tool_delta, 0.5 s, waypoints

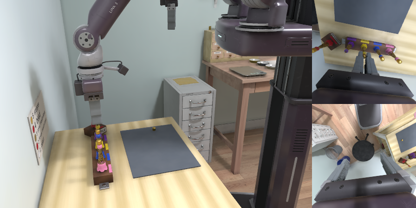R 63 100 1117, 0 100 0, -9 0 -100, 94. L -175 310 668, 1 100 0, 25 0 -97, 11. Base. Camera 431, -1 37 93, 100 2 0

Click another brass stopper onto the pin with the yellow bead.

R501499500500500500500 L503499512500500500489 B500500500
